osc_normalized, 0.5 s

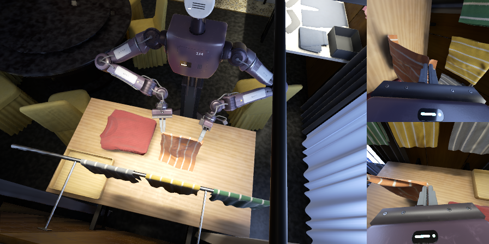R 462 -90 1158, 76 20 -61, 26 -97 1, 3. L 463 128 1145, 76 -21 -61, 63 -1 78, 2. Base. Camera 942 78 2265, -45 -5 -89, -20 98 4

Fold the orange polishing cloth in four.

[-0.229, 0.003, -0.209, 0.045, 0.130, 0.052, 0.90, -0.227, 0.003, -0.214, -0.043, 0.127, -0.035, 1.00, 0.000, 0.000, 0.000]
